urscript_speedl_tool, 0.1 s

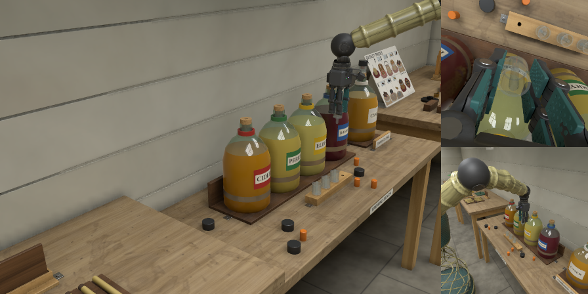R 426 477 1599, -1 100 0, -67 -1 -74, 30. Base. Camera 770, -1 36 93, 100 3 0

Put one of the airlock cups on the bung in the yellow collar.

speedl(in_tool([-0.110, 0.003, -0.224, 0.00, 0.00, 0.00]), a=5)
rq_move(196)
set_base([0.000, 0.000, 0.00])
